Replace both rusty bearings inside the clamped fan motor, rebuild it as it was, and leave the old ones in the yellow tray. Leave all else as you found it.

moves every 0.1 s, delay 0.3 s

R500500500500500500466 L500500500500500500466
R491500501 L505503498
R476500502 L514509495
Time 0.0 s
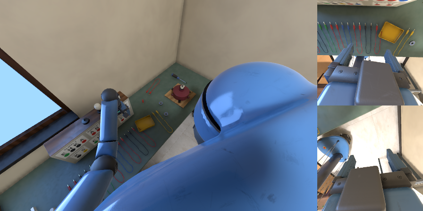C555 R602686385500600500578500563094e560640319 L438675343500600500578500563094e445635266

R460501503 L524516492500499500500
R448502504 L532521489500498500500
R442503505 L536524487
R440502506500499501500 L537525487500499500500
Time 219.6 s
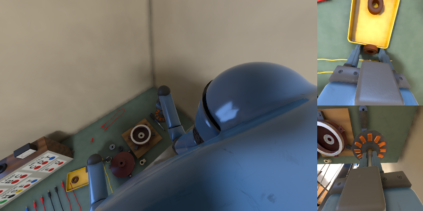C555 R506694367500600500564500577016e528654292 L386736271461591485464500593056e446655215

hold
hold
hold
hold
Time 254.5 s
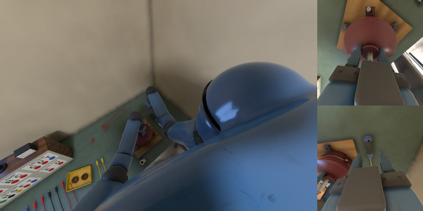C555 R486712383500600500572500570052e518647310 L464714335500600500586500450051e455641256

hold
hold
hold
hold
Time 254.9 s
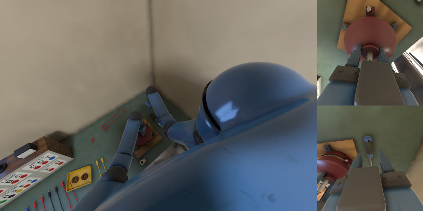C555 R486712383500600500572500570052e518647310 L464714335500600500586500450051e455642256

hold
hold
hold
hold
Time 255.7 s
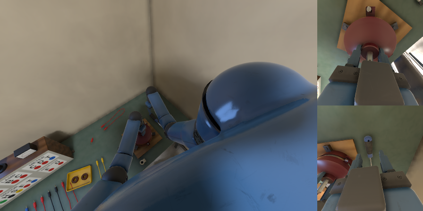C555 R486712383500600500572500570052e518647310 L464714335500600500586500450051e455642256

hold
hold
hold
L502498499
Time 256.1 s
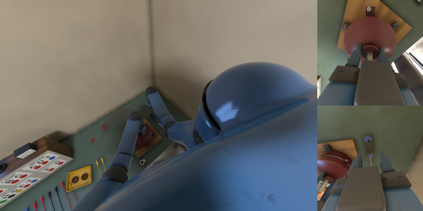C555 R486712383500600500572500570052e518647310 L464714335500600500586500450051e455642256

hold
hold
hold
hold
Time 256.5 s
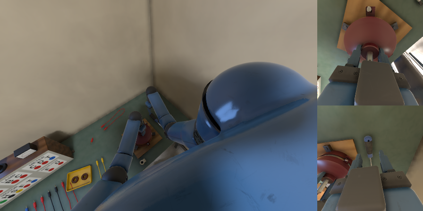C555 R486712383500600500572500570052e518647310 L464714335500600500586500450051e455642256

hold
hold
hold
hold
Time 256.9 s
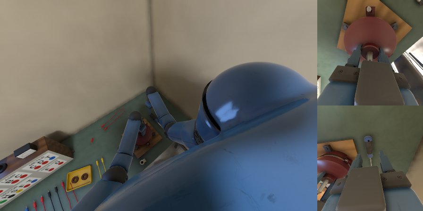C555 R486712383500600500572500570052e518647310 L464714335500600500586500450051e455641256

hold
hold
hold
hold
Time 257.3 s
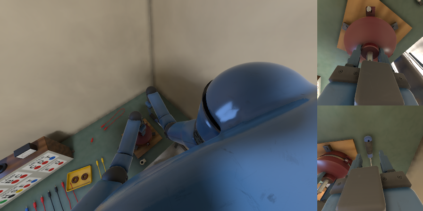C555 R486712383500600500572500570052e519647310 L464714335500600500586500450051e455641256

hold
hold
hold
hold
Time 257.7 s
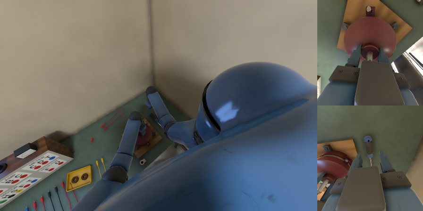C555 R486712383500600500572500570052e518647310 L464714335500600500586500450051e455641256

hold
hold
hold
hold
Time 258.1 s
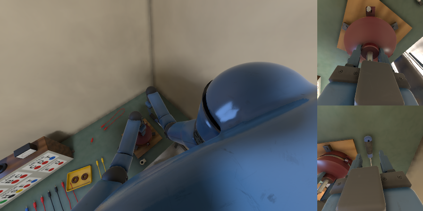C555 R486712383500600500572500570052e518647310 L464714335500600500586500450051e455641256

hold
hold
hold
hold
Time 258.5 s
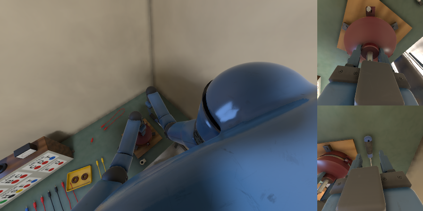C555 R486712383500600500572500570052e518647310 L464714335500600500586500450051e455641256

hold
hold
hold
hold
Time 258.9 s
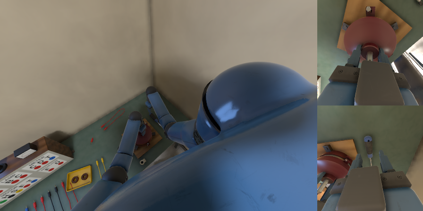C555 R486712383500600500572500570052e518647310 L464714335500600500586500450051e455641256

hold
hold
hold
hold
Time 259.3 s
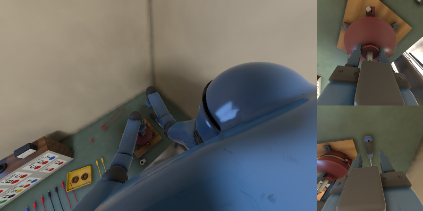C555 R486712383500600500572500570052e518647310 L464714335500600500586500450051e455641256

hold
hold
hold
hold
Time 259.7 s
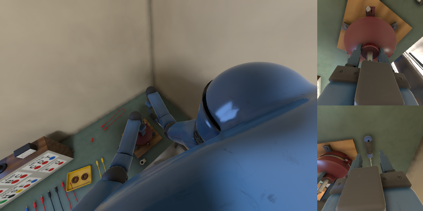C555 R486712383500600500572500570052e518647310 L464714335500600500586500450051e455641256

hold
hold
hold
hold
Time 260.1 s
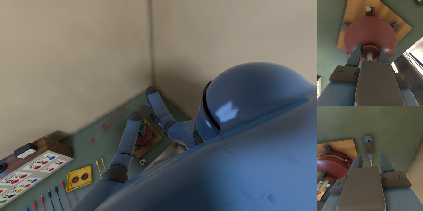C555 R486712383500600500572500570052e518647310 L464714335500600500586500450051e455641256

hold
hold
hold
hold
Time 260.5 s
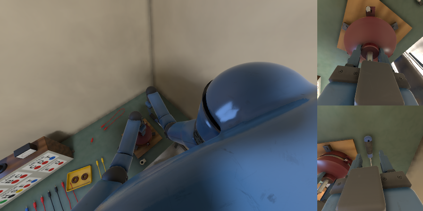C555 R486712383500600500572500570052e518647310 L464714335500600500586500450051e455641256

hold
hold
hold
R498499497499488501472
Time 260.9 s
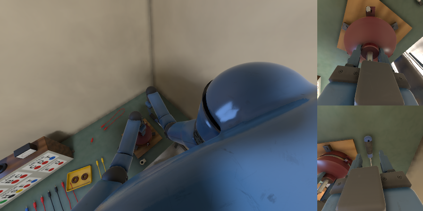C555 R486712383500600500572500570052e518647310 L464714335500600500586500450051e455641256

R496499494498474502500
R494498491497464503500
R493498489497458504500
R492498489497456505500
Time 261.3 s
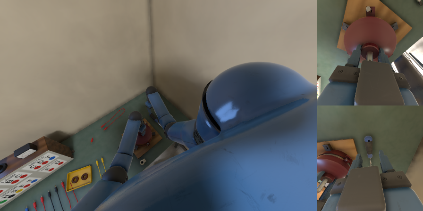C555 R485712382499600499566501575052e518647310 L464714335500600500586500450051e455641256

R493498489497455505500
R493498489497455506500
R493498489497455507500
R493498489498455508500
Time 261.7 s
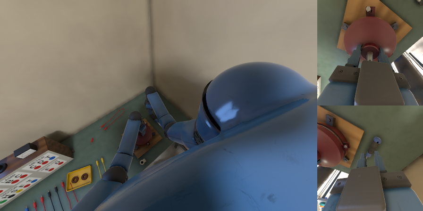C555 R482712378496600493512508599024e518647310 L464714335500600500586500450051e455641256

R493498490498456509500
R493498489498456510500
R493498489499459509500
R493502488499470507500
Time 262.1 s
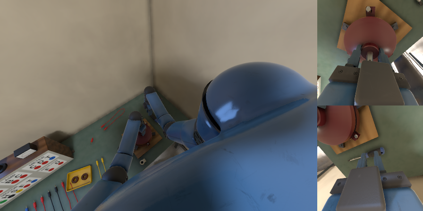C555 R479711374494599485446509584024e517647311 L464714335500600500586500450051e455641256

R494505487499483504500
R495509486500492502500
R496511485
R496512484
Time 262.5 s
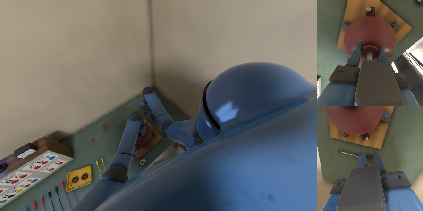C555 R476711369492597478408502540024e516647311 L464714335500600500586500450051e455641256

R495510485
R497506491
hold
hold
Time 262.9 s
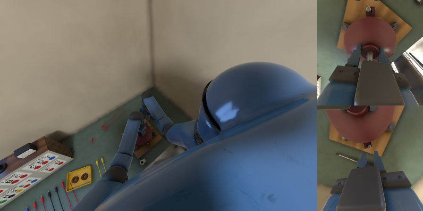C555 R473716363492597477406500533024e517648307 L464714335500600500586500450051e455641256

hold
R501499499
hold
hold
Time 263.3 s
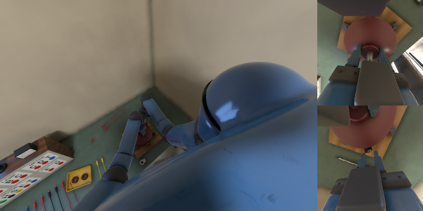C555 R472718361492597477406500534024e517649305 L464714335500600500586500450051e455641256

hold
hold
hold
hold
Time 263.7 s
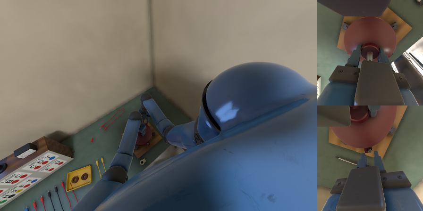C555 R473718361492597477406500534024e517649305 L464714335500600500586500450051e455641256

hold
hold
R500503498
R500507497
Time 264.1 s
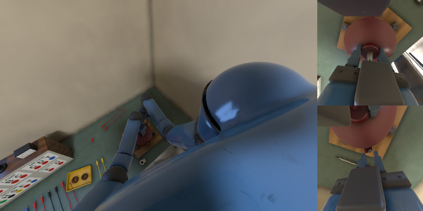C555 R473718361492597477406500534024e517649305 L464714335500600500586500450051e455641256

R500509497500499500500
R500509497
R499508497
R500507497500500501500
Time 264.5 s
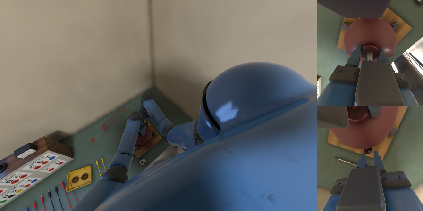C555 R472719360492597477406500534024e517649305 L464714335500600500586500450051e455642256

R500504498
hold
hold
hold
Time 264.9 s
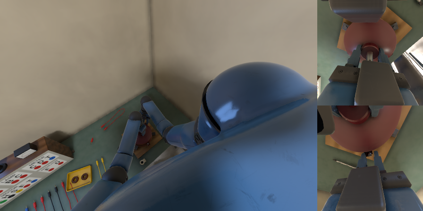C555 R472723359492597477405500533024e517649305 L464714335500600500586500450051e455641256

hold
hold
hold
hold
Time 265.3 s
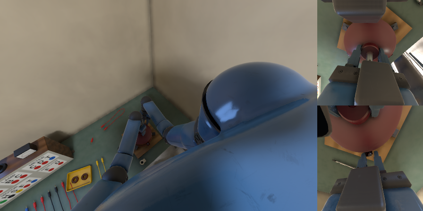C555 R472724359492597477405499533024e517649305 L464714335499600500586501450051e455641256

hold
hold
hold
hold
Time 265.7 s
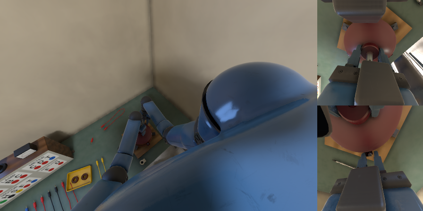C555 R472724359492597477405499533024e517649305 L464714335499600500586501450051e455641256

hold
hold
hold
hold
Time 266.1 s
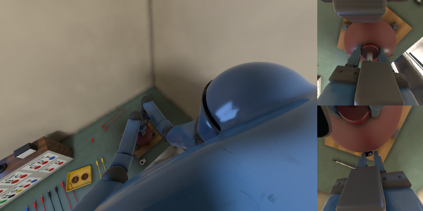C555 R472724359492597477405499533024e517649305 L464714335499600500586501450051e455641256

hold
hold
hold
hold
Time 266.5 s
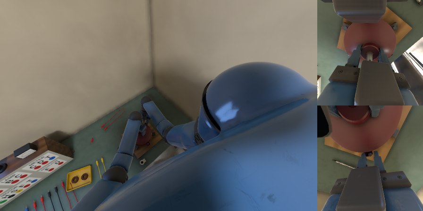C555 R472724359492597477405499533024e517649305 L464714335499600500586501450051e455641256

hold
hold
hold
hold
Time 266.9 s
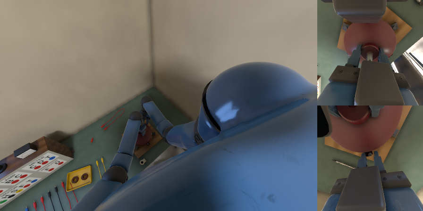C555 R472724359492597477405499533024e517649305 L464714335499600500586501450051e455641256

hold
hold
hold
hold
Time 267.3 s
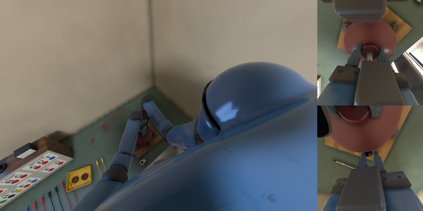C555 R472724359492597477405499533024e517649305 L464714335499600500586501450051e455641256

hold
hold
hold
hold
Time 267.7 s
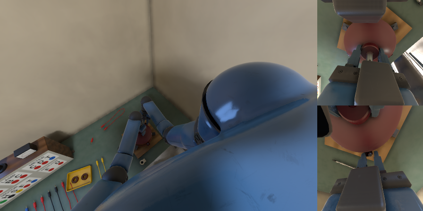C555 R472724359492597477405499533024e517649305 L464714335499600500586501450051e455641256

hold
hold
hold
hold
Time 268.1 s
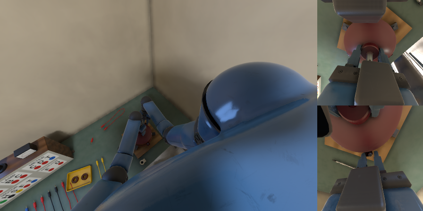C555 R472724359492597477405499533024e517649305 L464714335499600500586501450051e455641256

hold
R501501499
R501501499500500500484
L501499498
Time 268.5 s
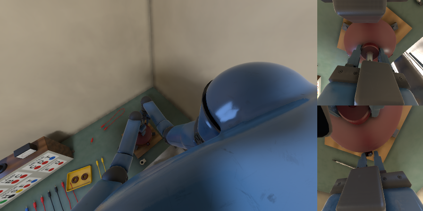C555 R472724359492597477405499533024e517649305 L464714335499600500586501450051e455641256

hold
hold
hold
hold
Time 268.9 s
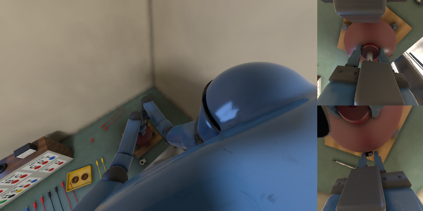C555 R472724359492597477405500533020e517649305 L464714335499600500586501450051e455641256

R500500499500500500497
hold
R500500499500500500497
R501500499501500500497
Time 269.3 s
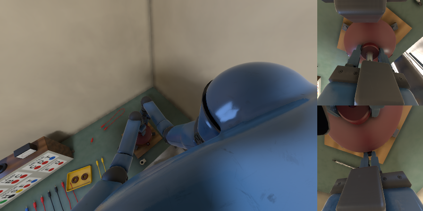C555 R472724359492597477406499533011e517649305 L465714335500600500586501449051e455642256

hold
hold
R500499499
R500498499
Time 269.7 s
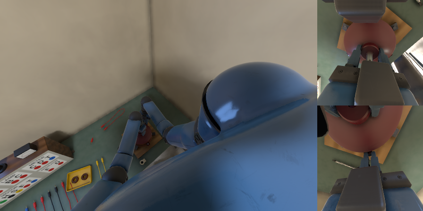C555 R472724359492597478406499533010e517649305 L464714335500600500586501450051e455642256

R500496499
R500494499
R500494500
R501494500
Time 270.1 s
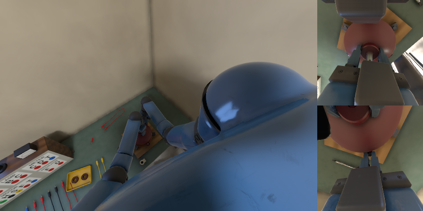C555 R472724359492597478406499533010e517649305 L465714335500600500586500450051e455642256

R501494500
R501494500
R501495499
R500497499
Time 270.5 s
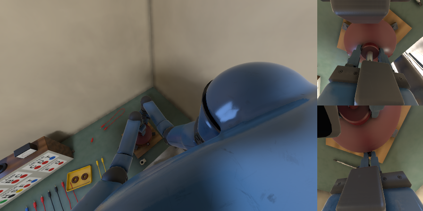C555 R472722359492597478406499533010e517649305 L464713335500600501587500450051e455642256

hold
hold
L500499500500500500500
hold
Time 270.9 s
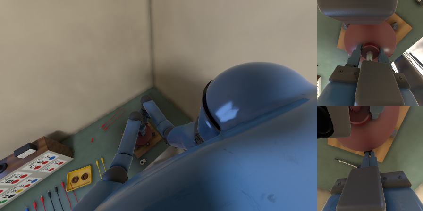C555 R472720359492597478406499533005e517649304 L464714335499600500586501450051e455642256

hold
hold
hold
hold
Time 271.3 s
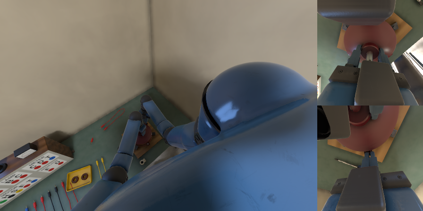C555 R472720359492597478406499533005e517649304 L464714335499600500586501450051e455641256

hold
hold
hold
hold
